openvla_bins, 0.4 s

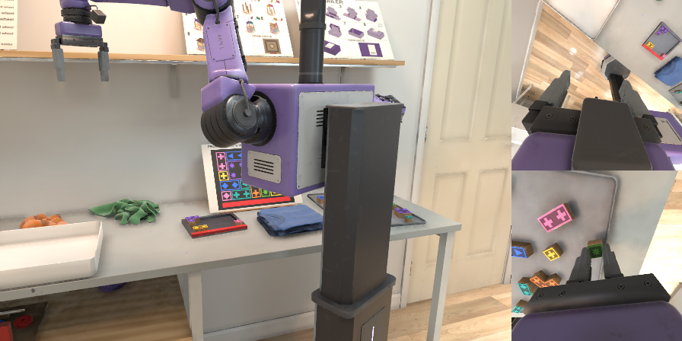R 568 84 1701, 0 97 23, 87 -11 48, 24. L -429 -235 920, 0 97 23, 72 -16 67, 94. Base. Camera 526, 0 -97 -23

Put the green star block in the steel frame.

106 106 111 128 115 126 48 128 128 128 128 128 128 255 128 128 128
